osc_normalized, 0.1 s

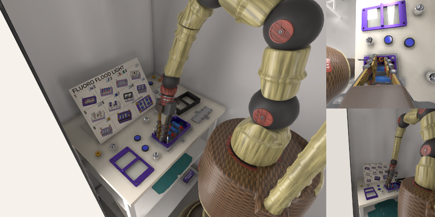R 418 -70 48, -1 43 -90, 93 -32 -16, 23. Base. Camera 166 514 775, 29 -70 -66, -93 -38 0

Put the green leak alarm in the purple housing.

[-0.008, 0.002, 0.006, -0.012, -0.003, 0.000, 0.65, 0.000, 0.000, 0.000]
